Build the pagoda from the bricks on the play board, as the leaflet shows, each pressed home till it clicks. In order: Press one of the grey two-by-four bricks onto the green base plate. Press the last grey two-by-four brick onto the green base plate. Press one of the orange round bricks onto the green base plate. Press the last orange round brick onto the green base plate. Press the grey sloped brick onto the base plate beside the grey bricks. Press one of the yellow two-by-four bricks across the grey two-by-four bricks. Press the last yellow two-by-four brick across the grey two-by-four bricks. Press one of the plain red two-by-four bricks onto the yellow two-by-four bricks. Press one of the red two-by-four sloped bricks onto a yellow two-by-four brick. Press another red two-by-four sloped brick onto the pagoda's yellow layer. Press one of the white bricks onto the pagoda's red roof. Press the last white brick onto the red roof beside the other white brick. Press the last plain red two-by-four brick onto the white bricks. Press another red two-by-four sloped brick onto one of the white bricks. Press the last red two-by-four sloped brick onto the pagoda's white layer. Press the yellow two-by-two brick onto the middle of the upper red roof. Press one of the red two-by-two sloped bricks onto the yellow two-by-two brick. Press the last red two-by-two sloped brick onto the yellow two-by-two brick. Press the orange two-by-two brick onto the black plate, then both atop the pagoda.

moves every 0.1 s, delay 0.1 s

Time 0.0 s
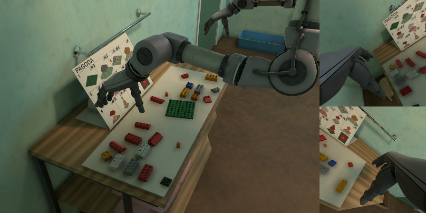C536 R567646605500600500409500541096t515488623i526605624m505606625r484606622l460602603e657581555 L468628424500600500591500459096t515512623i526395624m505394625r484394622l460398603e566579386

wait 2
Lr501511501l500502501
Lr504542494l505524507
Lr505563467l511553495
Lr503550447l512560467
Lr501521458l507537454
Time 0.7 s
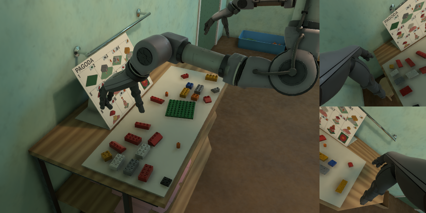C536 R567646605500600500409500541096t515488623i526605624m505606625r484606622l460602603e657581555 L468628424500600500591500459096t515512623i526395624m505394625r488439613l466426609e566579386

Lr500503480l501509466
Lr500501493l499498485
Lr500500495l500499494
R495494496500499500500 L498503498500494498500t500496501i500503501m500504500
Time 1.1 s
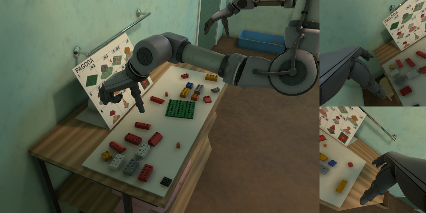C536 R567646605500600500409500541096t515488623i526605624m505606625r484606622l460602603e657581555 L468628424500600500591500459096t515512623i526395624m505394625r489461570l473462563e566579386

R486484489501498499500 L496507495500484495500t500493501i499507501m500507500
R478473483502497499500 L494511493500473493500t500491501i499510501m500510500
R475465480502497499500 L494513492499466492500i500504500m500505500
R475458480503497499500 L495514494499460493500t500495500i500503500m500505500
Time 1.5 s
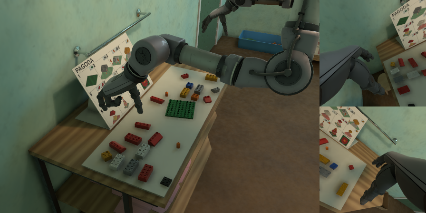C536 R562640601501600501408500539096t515488623i526605624m505606625r484606622l460602603e655583552 L467630423506600501597494478089t515505624i525402626m505401625r489460566l473462560e565582391

R477453480503498498500 L496513497498457494500t500495501i500501500m500502500
R483450480503499498500 L498509500497455496500t500488501i500506501m500506500r500500497l500500498
R488448481503500499500 L499506504496455499500t500499500i500502500m500501500r500499500l500500499
R494451483502501499500 L501502507495457502500t500497500m500502500r500499500
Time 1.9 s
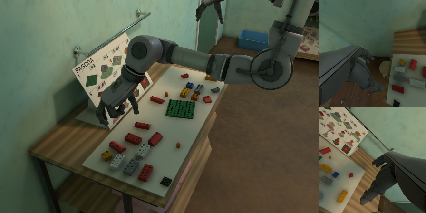C536 R553621593502600506407500537096t515488623i526605624m505606625r484606622l460602603e645588545 L466635421513599506592486538077t515497625i525406626m505406625r489460566l473462559e562587407

R498453484502502499500 L502498509494460504500t500506499m500499500r500500501l500500501
R501459486501502499500 L502494511493465506500m500499500
R504465488500502499500 L502492511493470506500
R504477492500502500500 L502493509495480505500
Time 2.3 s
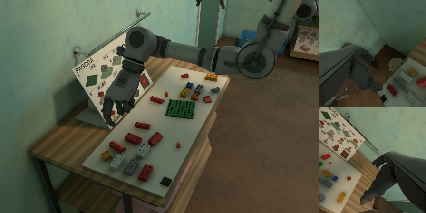C536 R552601586503600509408499539096t515488623i526605624m505606625r484606622l460602603e635590538 L466634424505600504557494582077t515499624i525407626m505407625r489460566l473462559e558588424

R502490496 L500496504497491502500
hold
L500501500500500500500
hold
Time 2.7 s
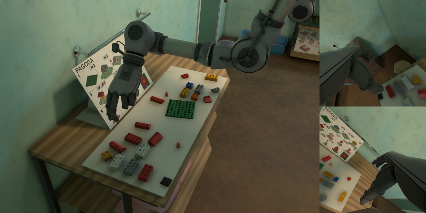C536 R553595584503600509409499541096t515488623i526605624m505606625r484606622l460602603e632591536 L466633426500600500541500591079t515500624i525407626m505406625r489460566l473462559e556587430

hold
B501496500
B502487500
B502479500
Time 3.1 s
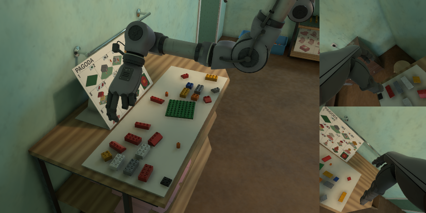C536 R553596584503600509409499540096t515488623i526605624m505606625r484606622l460602603e632591536 L466633426500600500542500591079t515500624i525407626m505406625r489460566l473462559e556588430

B502481500
hold
hold
L499499498
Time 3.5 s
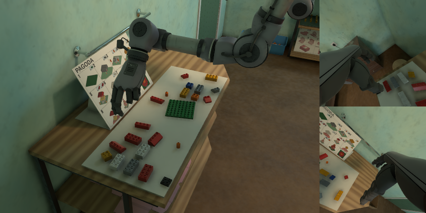C536 R555595591503600509409499540096t515488623i526605624m505606625r484606622l460602603e634591543 L468633434500600500542500591079t515500624i525407626m505406625r489460566l473462559e559588437

hold
hold
hold
hold
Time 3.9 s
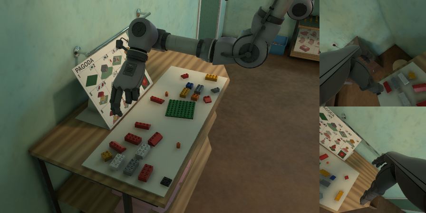C536 R555595591503600509409499540096t515488623i526605624m505606625r484606622l460602603e634591542 L468633433500600500542500591079t515500624i525407626m505406625r489460566l473462559e558588436

R500502500 L500502500
R500507500e500507500 L500507500e500507500
R500513500e500514500 L500513500e500514500
R500518500e499520501 L500518500e500520500
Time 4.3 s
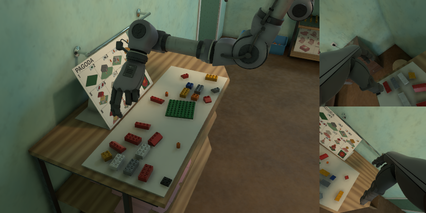C536 R555598591503600509409499540096t515488623i526605624m505606625r484606622l460602603e634591542 L468635433500600500542500591079t515500624i525407626m505406625r489460566l473462559e558588436

R500521500e500521500 L500521500e500521500
R500526500e502522499 L500526500e500522500
R500527500e503522498 L500527500e500522500
R500524500e502522499 L500524500e500522500
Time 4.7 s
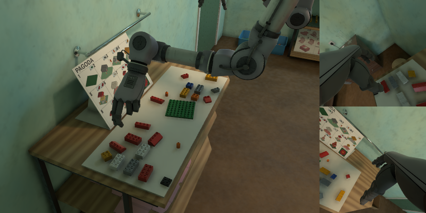C536 R555607591503600509409499540096t515488623i526605624m505606625r484606622l460602603e634600542 L468645433500600500542500591079t515500624i525407626m505406625r489460566l473462559e558597436

R500522500e500522500 L500521500e500522500
R500522500e500522500 L500522500e500522500
R500522500e500522500 L500523500e500522500
R500522500e501522500 L500523500e500522500
